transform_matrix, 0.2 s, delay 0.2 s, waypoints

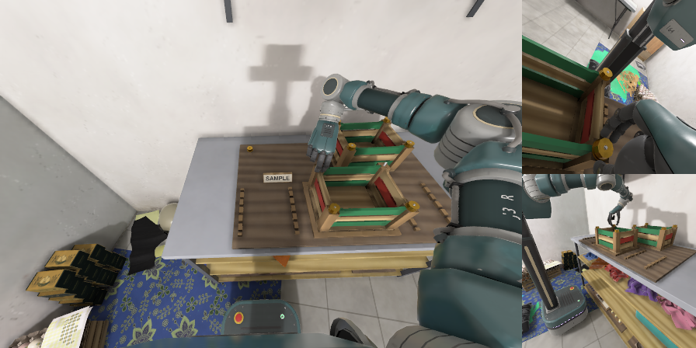R 513 -223 965, -1 1 -100, -94 33 1, 31, tips 15 24 124, 24 69 125, 6 70 125, -10 40 66, -22 39 60. Base. Camera 120 -19 1393, 64 -1 -77, -2 -100 -1
matrix: -0.335 -0.942 -0.006 0.513 -0.942 0.335 0.014 -0.223 -0.011 0.010 -1.000 0.965; gripper: 0.031; thumb: 0.015 0.024 0.124; index: 0.024 0.069 0.125; middle: 0.006 0.070 0.125; ring: -0.010 0.040 0.066; little: -0.022 0.039 0.060
base: 0.000 0.000 0.000

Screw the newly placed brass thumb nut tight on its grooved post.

matrix: -0.088 -0.996 -0.002 0.512 -0.996 0.088 0.000 -0.223 0.000 0.002 -1.000 0.964; middle: 0.006 0.069 0.125; little: -0.021 0.039 0.060
base: 0.001 0.000 0.000
